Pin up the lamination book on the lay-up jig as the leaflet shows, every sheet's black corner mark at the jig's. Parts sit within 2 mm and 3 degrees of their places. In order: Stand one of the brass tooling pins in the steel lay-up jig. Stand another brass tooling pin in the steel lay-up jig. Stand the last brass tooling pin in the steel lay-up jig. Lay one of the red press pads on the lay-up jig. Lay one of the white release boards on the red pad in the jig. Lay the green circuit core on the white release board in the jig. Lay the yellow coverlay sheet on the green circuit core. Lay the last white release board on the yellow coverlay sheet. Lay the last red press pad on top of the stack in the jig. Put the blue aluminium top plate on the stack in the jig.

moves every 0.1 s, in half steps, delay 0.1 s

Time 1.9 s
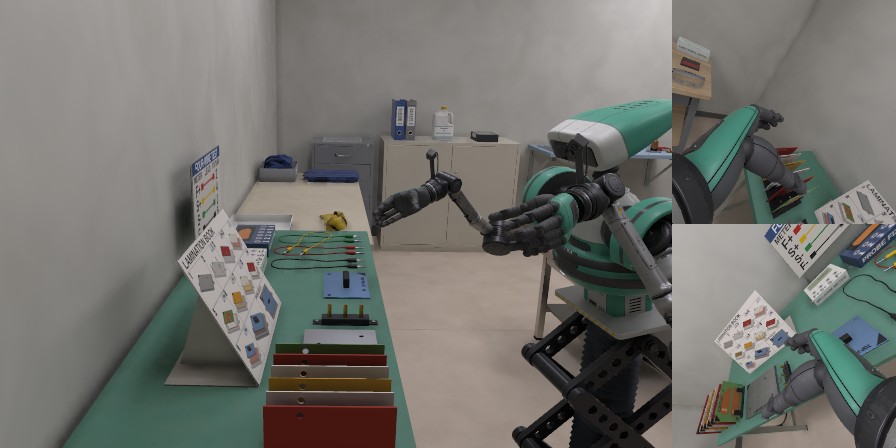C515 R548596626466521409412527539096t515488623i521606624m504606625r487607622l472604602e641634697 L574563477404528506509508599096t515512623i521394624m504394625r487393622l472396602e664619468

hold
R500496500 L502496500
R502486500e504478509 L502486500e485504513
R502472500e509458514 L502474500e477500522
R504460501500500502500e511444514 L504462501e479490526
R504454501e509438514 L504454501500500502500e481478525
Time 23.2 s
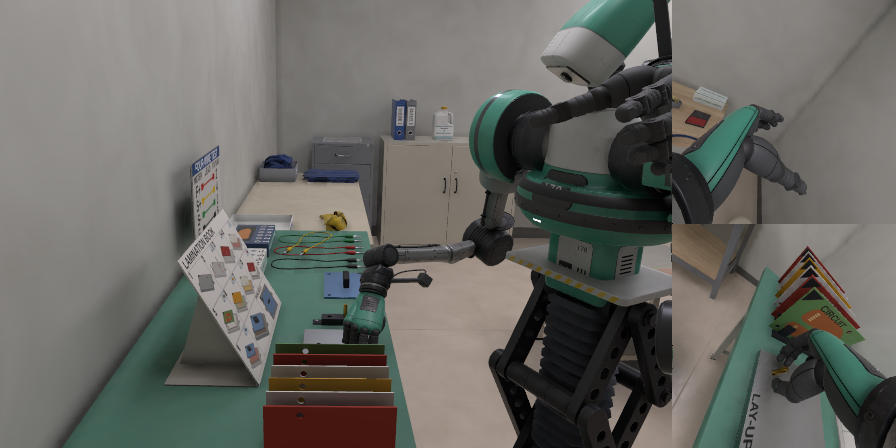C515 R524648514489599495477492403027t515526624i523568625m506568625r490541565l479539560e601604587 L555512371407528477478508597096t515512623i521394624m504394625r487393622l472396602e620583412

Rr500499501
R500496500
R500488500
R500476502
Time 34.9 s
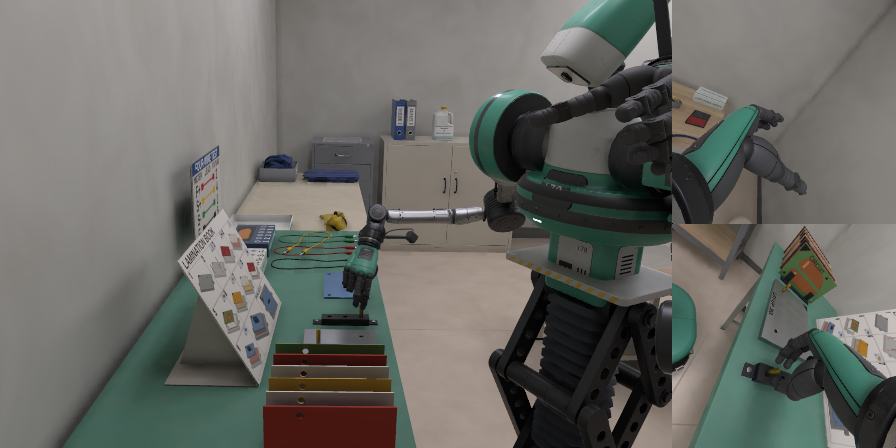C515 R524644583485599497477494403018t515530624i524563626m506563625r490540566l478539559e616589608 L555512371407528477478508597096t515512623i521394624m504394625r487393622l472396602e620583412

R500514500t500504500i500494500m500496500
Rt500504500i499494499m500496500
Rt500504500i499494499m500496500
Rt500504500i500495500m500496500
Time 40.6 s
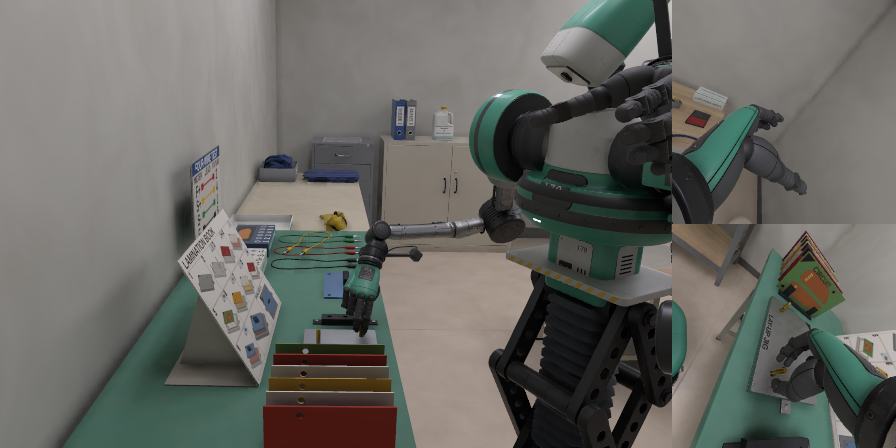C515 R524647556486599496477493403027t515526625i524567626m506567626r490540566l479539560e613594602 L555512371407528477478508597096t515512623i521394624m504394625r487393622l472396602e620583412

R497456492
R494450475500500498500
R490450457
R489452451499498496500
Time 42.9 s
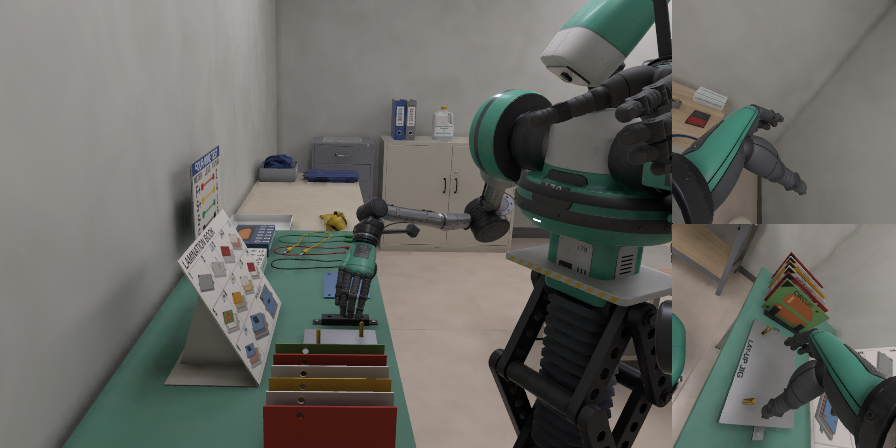C515 R521630545490599495479493402096t515488623i521606624m504607625r487606622l472602604e604594604 L555512371407528477478508597096t515512623i521394624m504394625r487393622l472396602e620583412

R500498498t500508502i500498501m500497501r500498500l500497502
R496484488500498498500t500513501i500493501m500491500r500492500l501492504
R494466473501496494500t500516501i500489501m500488500r500488500
R487446449501492490500t500512500i500487500m500488500r500488500l500493503e432506491
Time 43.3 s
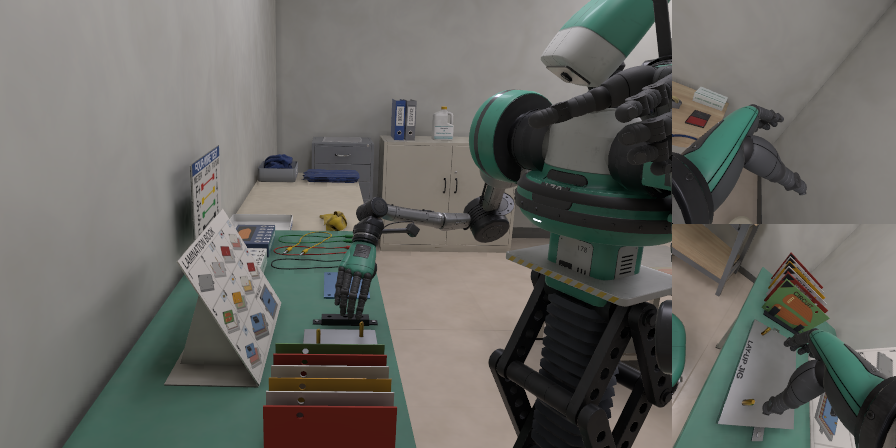C515 R521629545490599495480493402092t515495624i521602625m504603625r487603622l472600605e603595604 L555512371407528477478508597096t515512623i521394624m504394625r487393622l472396602e620583412

R482434430500490486500t500512500i500489500m500488500r500488500l500493503e407506483
R478436412500490486500t500513500i500488500m500488500r500488500l500491502e395506472
R478446404500492488500t500512500i500488500m500488500r500488500l500488501e397504460
R478456398499494490500t500511500i500488500m500488500r500488500l500487500
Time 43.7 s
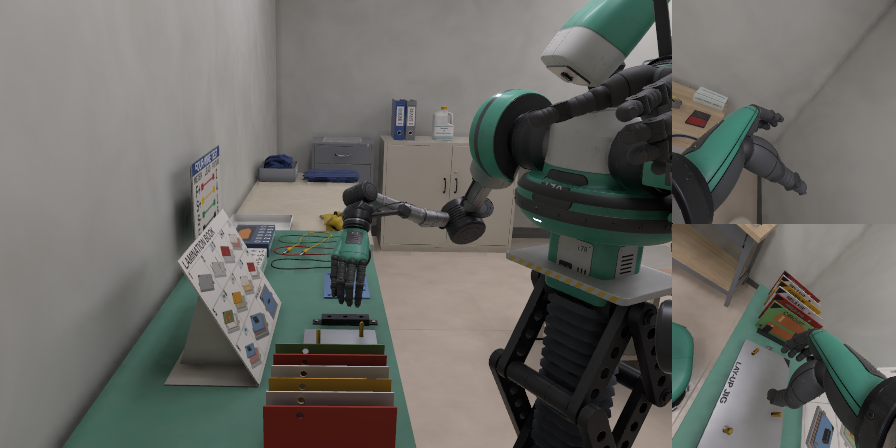C515 R518616529500600496486496401055t515514624i521584626m504584625r488585622l473587609e580596599 L555512371407528477478508597096t515512623i521394624m504394625r487393622l472396602e620583412

R477462396499494490500t500509500i500488500m500488500r500488500l500488500
R477474394499494490500t500508500i500488500m500488500r500488500l500489500
R475486392499492492500t500504499i500497499m500499499r500494500l500494500
R474496389497492490500t500499500i500498500m500499500r500499500l500499500
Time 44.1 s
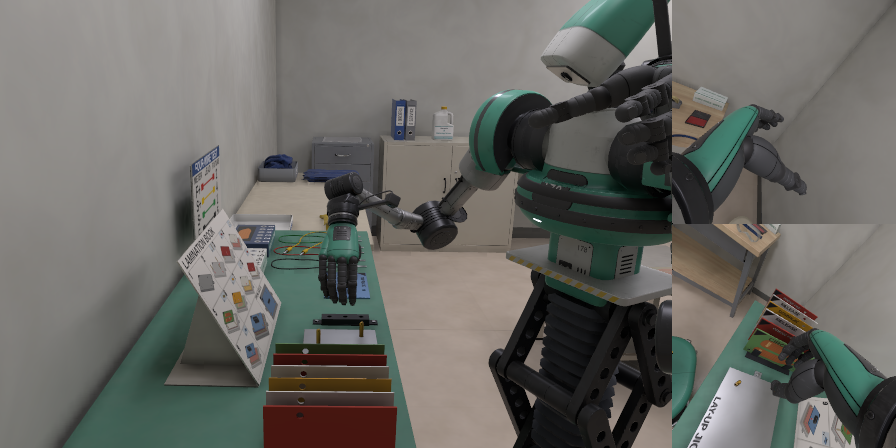C515 R514610510507600496490497401032t515524624i521570626m504571625r487571622l472573609e565595588 L555512371407528477478508597096t515512623i521394624m504394625r487393622l472396602e620582412

R474500391497492490500t500499500i500499500m500499500r500498500l500498500e450496402
R481512406499492490500t501511498i499492499m500495500r500498500
R486524427499492490500t500501500i500499500m500499500
R489534449499494492500t500502500i500499500m500499500
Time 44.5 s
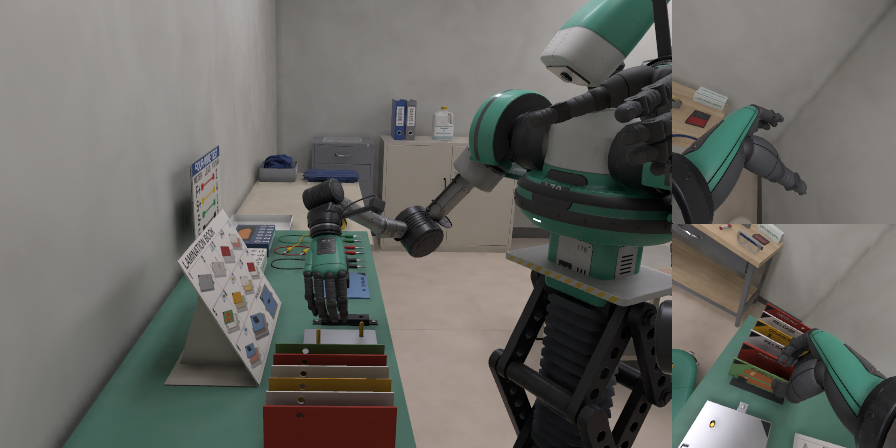C515 R509610489515599497496498400025t515527624i521566625m505569625r488568622l472569609e554594570 L555512371407528477478508597096t515512623i521394624m504394625r487393622l472396602e620583412

R493536467497494492500t500496501i500502500m499499500
R495526482i500501500
R499514492498498498500m500499500
R500504498500500500500
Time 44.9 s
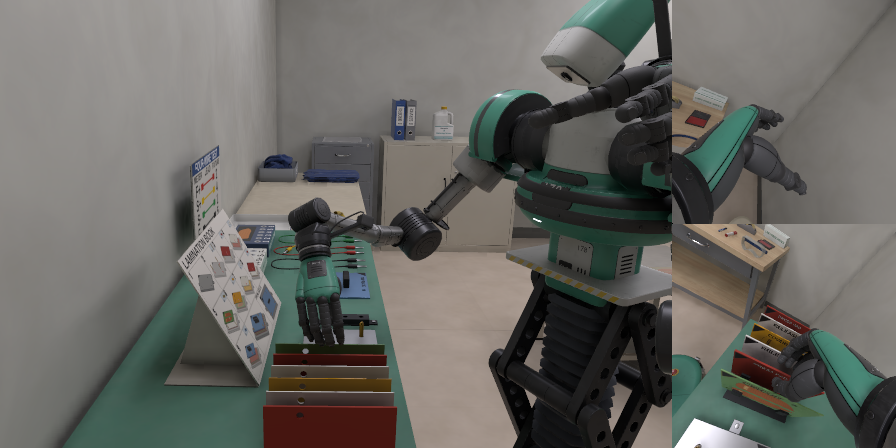C515 R508617480520598497500497400025t515527624i521567625m504567625r488567622l472569609e552593562 L555512371407528477478508597096t515512623i521394624m504394625r487393622l472396602e620583412

hold
hold
Rt500510500i500498500m500503500r500506500l501510500
hold
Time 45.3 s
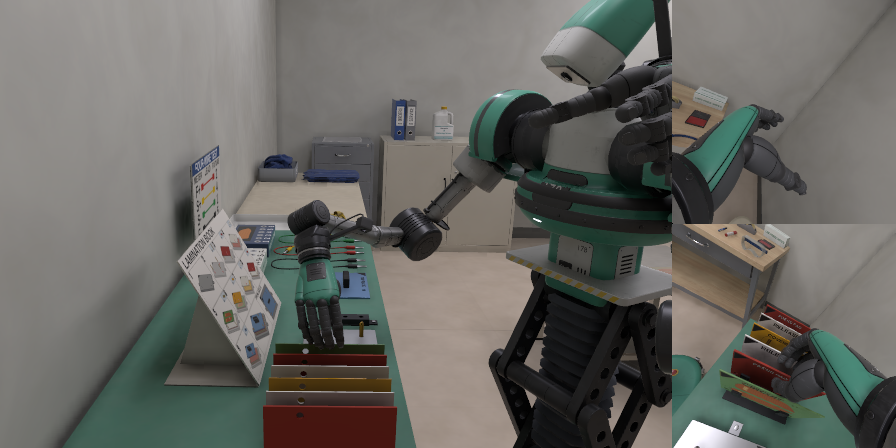C515 R508617480521598497500497400025t515527624i521567625m504567625r488567622l472569609e552593562 L555512371407528477478508597096t515512623i521394624m504394625r487393622l472396602e620583412

Rt501510500l500508500
Rl500504500
hold
Rt500501500l500501500
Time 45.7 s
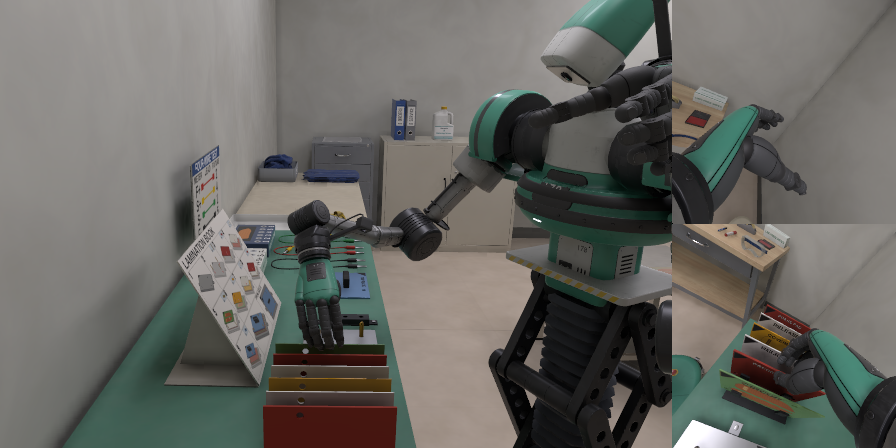C515 R508617480520598497500497400014t516539624i521565625m504570625r487573622l473580609e552593562 L555512371407528477478508597096t515512623i521394624m504394625r487393622l472396602e620583412

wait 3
R502510498
R503524495
R505538493
R503544495
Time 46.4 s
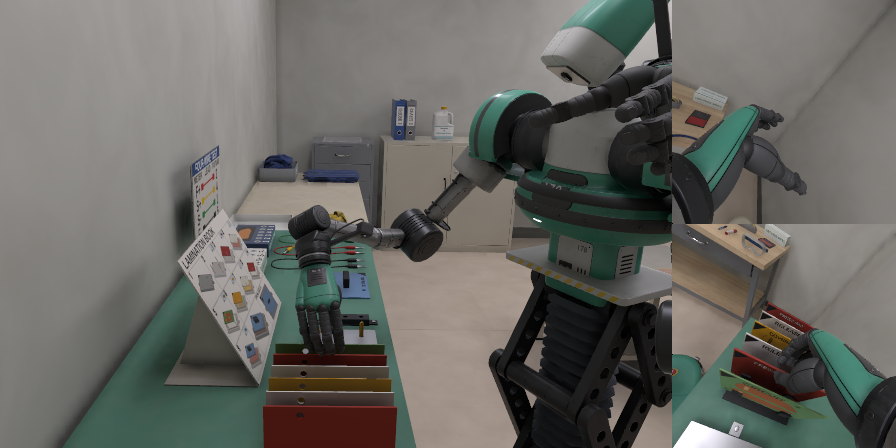C515 R508621479520598497500497400014t516539624i521565625m504570625r487573622l472580609e553594562 L555512371407528477478508597096t515512623i521394624m504394625r487393622l472396602e620583412

R502540502
R501528508
R501514508
R501506506
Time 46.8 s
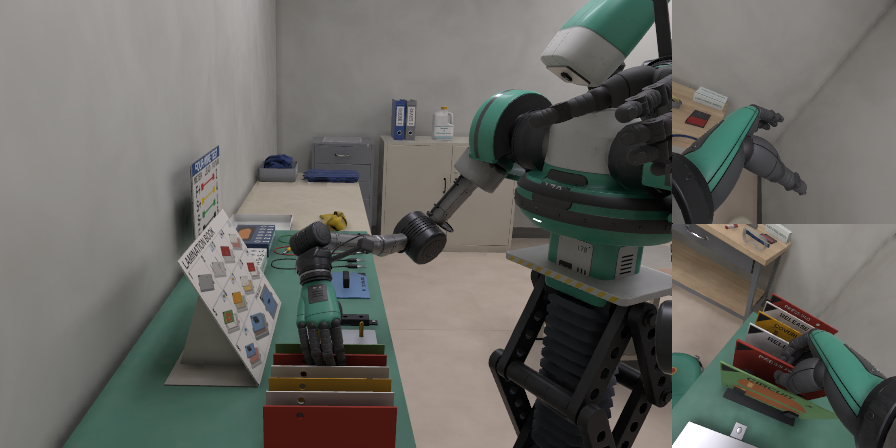C515 R508628480521598497500497400014t516539624i521565625m504570625r487573622l472580609e555595562 L555512371407528477478508597096t515512623i521394624m504394625r487393622l472396602e620583412

hold
hold
hold
Rt504521490
Rt505525487
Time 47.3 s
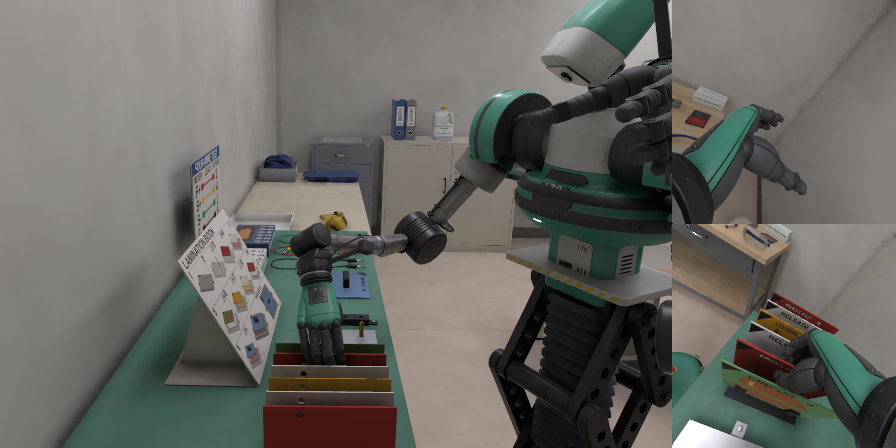C515 R508628481520598497500497400014t516539624i521565625m504570625r487573622l472580609e555595563 L555512371407528477478508597096t515512623i521394624m504394625r487393622l472396602e620583412

Rt504522487
Rt505523483i500496500
R500498500t504522482i500492499
Rt504522481
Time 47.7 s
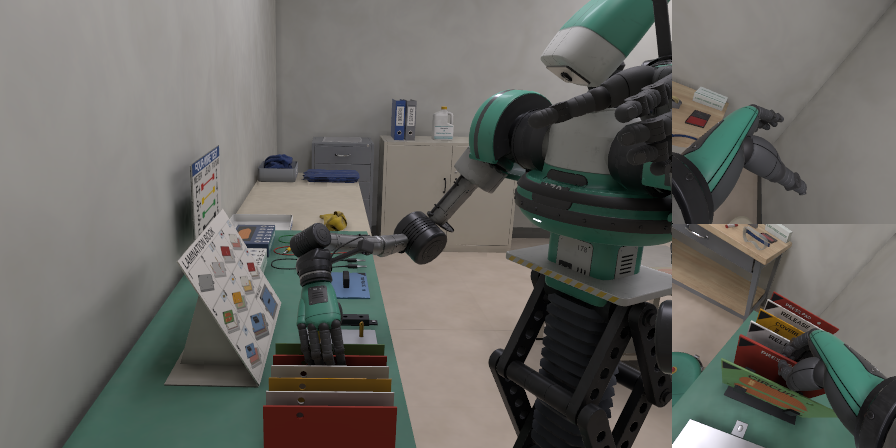C515 R508628481520598497500497400000t520556616i521570626m504571625r487573622l472580609e555595563 L555512371407528477479508597096t515512623i521394624m504394625r487393622l472396602e620583412

Rt503521481m499496500
Rt503521481m499494500
Rm500491499r500499500
hold
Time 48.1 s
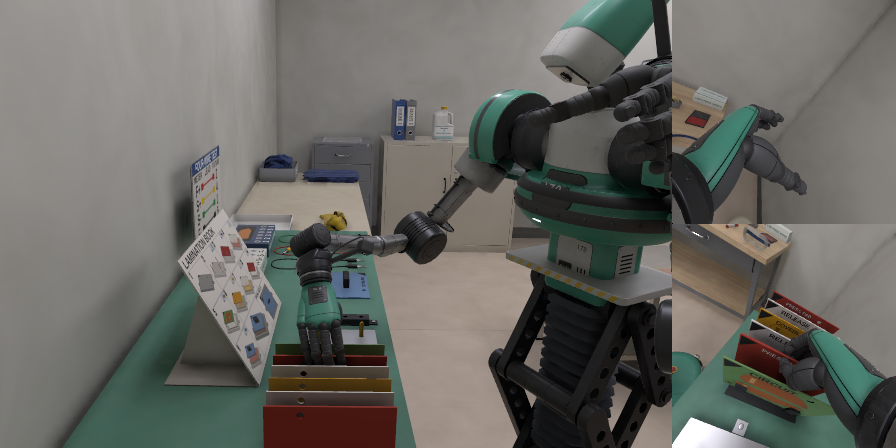C515 R508628481520598497500497400000t520559614i522572627m503572626r487574622l472580609e555595563 L555511372407528477479508597096t515512623i521394624m504394625r487393622l472396602e620583412

hold
Rm501498498
R499494496m501497498
R499488496498500500500
R499478496496500499500m501494497
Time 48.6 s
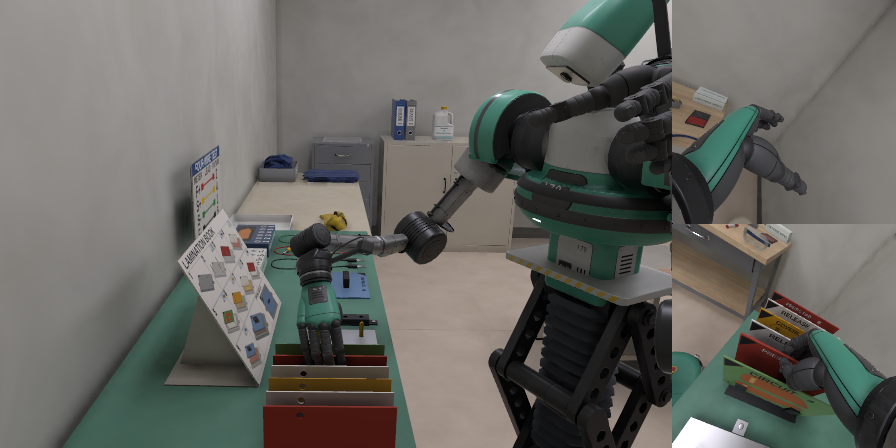C515 R508628481520598497500497400000t520560614i522572627m504573626r487573622l472580609e555595563 L555512372407528477478508597096t515512623i521394624m504394625r487393622l472396602e620583412

R500464498490502499500m500491497
R502450500482504501500i500488498m500489497r500498499
R502438502472506500500
R505436503467508499500
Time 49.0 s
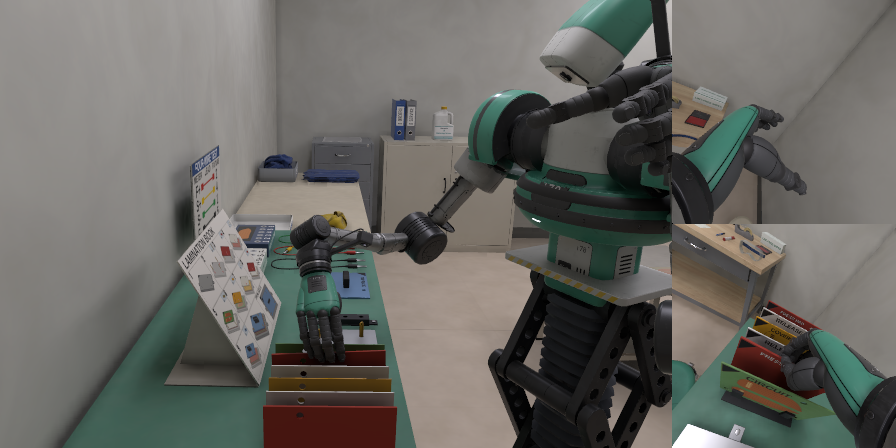C515 R508620481521597484498485401000t520563611i522573627m504573626r487574622l472580609e557596566 L555512371407528477478508597096t515512623i521394624m504394625r487393622l472396602e620582412

R503432506468508501500m500496499r500499500
R503426506478506501500m500494498r500497500
R501414504488502500500t503515486m499491497r501495500
R499410504499502496500t503513488i499490498m499489496r501493499
